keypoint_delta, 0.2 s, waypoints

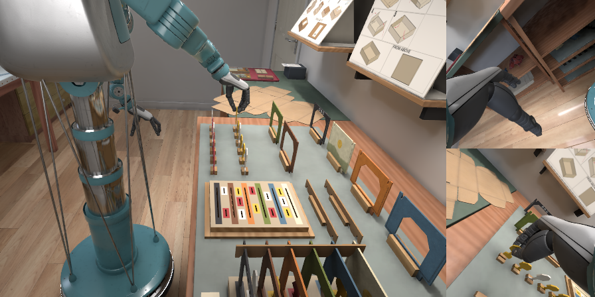R 72 375 975, 6 100 0, 100 -6 5, 0, tips 15 38 124, 21 53 125, 4 53 125. L -327 599 1178, -1 100 0, -98 -1 -21, 96, tips 15 12 123, 21 -106 124, 4 -106 125. Base. Camera 1317, 3 49 87, 100 -5 0

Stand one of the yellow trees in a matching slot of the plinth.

R500485500504500500496500500t500503499i500498500m500500500 L499500500502501500502499500 B500500500
